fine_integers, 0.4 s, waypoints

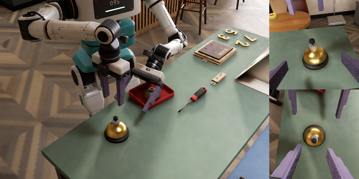R 557 -233 1042, 0 1 -100, 95 32 0, 60. L 519 -143 945, 34 -81 -47, -92 -38 -1, 128. Base. Camera 1235 -550 1677, -67 40 -63, 52 85 -1
55665,-23345,104214,-18243,-25559,-100,6005,51882,-14253,94501,19062,-12780,11488,12796,0,0,0

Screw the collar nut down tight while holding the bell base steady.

done
